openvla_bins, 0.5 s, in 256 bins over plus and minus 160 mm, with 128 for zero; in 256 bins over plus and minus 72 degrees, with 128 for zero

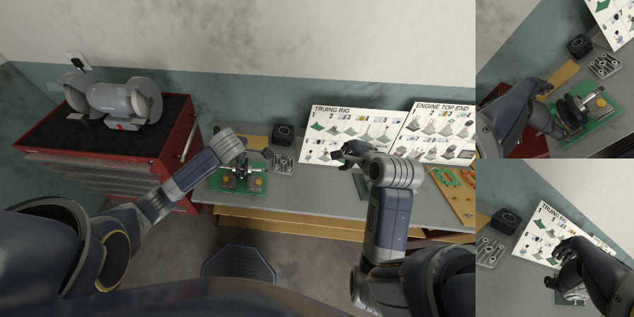R 378 5 570, 9 38 92, 35 -88 33, 47, tips 15 16 124, 22 78 125, 4 78 126, -13 78 122, -28 80 109. L 10 0 613, 0 57 82, -20 80 -56, 96, tips 15 12 123, 21 -106 124, 4 -107 125, -13 -107 122, -28 -104 102. Base. Camera 730, 0 -57 -82

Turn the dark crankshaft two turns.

128 128 128 128 128 128 124 128 128 128 128 128 128 128 128 128 128 128 128 128 128 128 143 129 136 129 123 122 255 128 128 128 128 128 128 128 128 128 128 128 128 128 128 128 128 128 128
